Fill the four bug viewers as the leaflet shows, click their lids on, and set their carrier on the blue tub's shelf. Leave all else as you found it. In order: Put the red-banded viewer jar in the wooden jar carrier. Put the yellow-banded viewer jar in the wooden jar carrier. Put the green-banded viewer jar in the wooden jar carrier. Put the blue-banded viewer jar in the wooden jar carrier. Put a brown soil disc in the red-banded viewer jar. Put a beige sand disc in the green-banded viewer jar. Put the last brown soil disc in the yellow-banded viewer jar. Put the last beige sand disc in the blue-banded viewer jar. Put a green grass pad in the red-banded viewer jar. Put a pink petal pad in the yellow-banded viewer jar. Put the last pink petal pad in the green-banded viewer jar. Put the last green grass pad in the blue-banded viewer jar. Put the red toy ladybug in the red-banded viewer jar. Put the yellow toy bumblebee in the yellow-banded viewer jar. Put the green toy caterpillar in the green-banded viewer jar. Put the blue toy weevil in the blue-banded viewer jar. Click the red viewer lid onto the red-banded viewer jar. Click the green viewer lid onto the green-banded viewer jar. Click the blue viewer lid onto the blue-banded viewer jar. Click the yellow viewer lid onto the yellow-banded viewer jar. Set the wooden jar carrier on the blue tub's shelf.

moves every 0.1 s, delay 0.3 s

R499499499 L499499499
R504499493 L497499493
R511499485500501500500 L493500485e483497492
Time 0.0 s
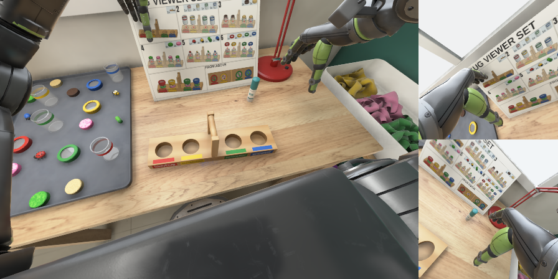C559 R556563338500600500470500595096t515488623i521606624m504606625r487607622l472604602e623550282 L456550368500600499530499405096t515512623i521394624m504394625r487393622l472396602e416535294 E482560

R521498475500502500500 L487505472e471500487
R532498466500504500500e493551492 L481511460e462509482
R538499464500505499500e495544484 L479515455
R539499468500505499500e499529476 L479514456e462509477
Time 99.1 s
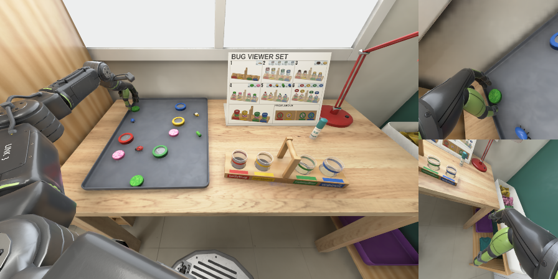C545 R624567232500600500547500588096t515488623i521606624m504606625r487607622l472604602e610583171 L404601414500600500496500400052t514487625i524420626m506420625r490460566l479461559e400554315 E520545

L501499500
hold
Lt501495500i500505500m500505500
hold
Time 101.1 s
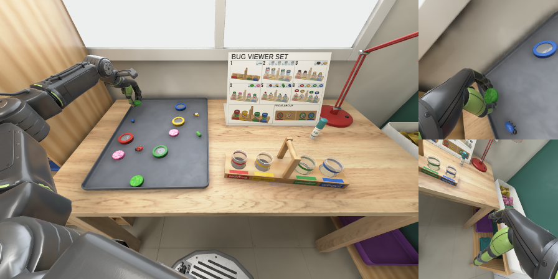C545 R624567231500600500547500588096t515488623i521606624m504606625r487607622l472604602e610583171 L414595408500600500490500401032t515478624i524431626m506430625r490460561l479460555e394550310 E520545

L554492461499510499500
L554493461499510500500r500499498l500499498e500494499
L553493462499510500500
L554493462499510499500
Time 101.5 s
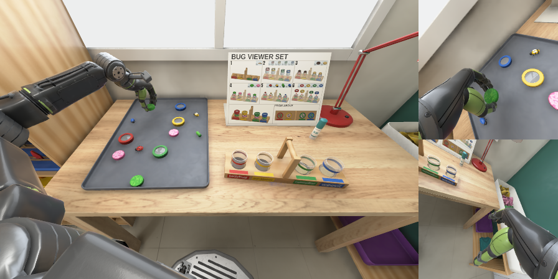C545 R624567232500600500547500588096t515488623i521606624m504606625r487607622l472604602e610583171 L437590391499600500475500403032t515479624i524432626m506431625r490459558l479460553e389550305 E520545

L554493462499510499500t502487498r500499499l500499499
L553493462499510500500
L553494462499510500500
L553494463499510500500e523491520
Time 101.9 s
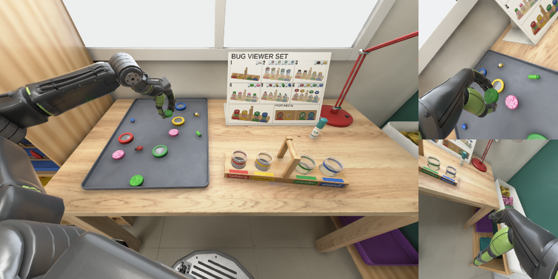C545 R624567232500600500547500588096t515488623i521606624m504606625r487607622l472604602e611583171 L457587376499600500463500407032t515479624i524432626m506431625r490458556l478459551e390547306 E520545

L553494463499510500500e527487521
L553493462499510499500e530487521
L552495462500510499500
L552496462500510500500
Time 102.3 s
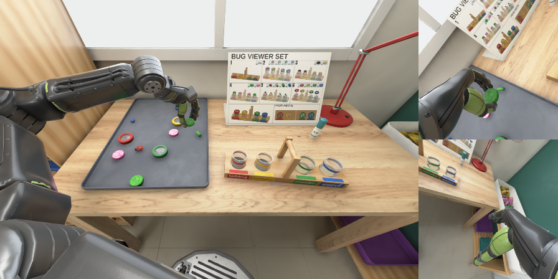C545 R624567232500600500547500588096t515488623i521606624m504606625r487607622l472604602e610583171 L483584357499600500448500415032t515479625i524431626m506431625r490458556l478458550e398545313 E520545

L551498462499510500500
L546504467499509500500e543491516
L537510473500507499500
L522513483500504499500
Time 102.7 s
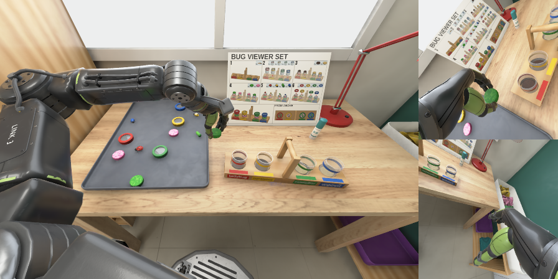C545 R624568232500600500547500588096t515488623i521606624m504606625r487607622l472604602e610583171 L503582342500600501437500422032t515479625i524431626m506431625r490458556l478458550e414540323 E520545

L509514493
L502509499500501500500
hold
hold
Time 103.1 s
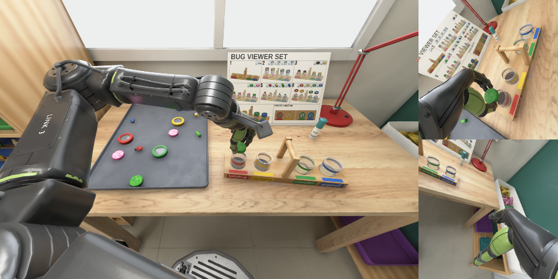C545 R623568232500600500547500588096t515488623i521606624m504606625r487607622l472604602e610583171 L522586328499600500428500430032t515479625i524431626m506431625r490458556l478458550e429538329 E520545

hold
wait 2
L498500501
hold
hold
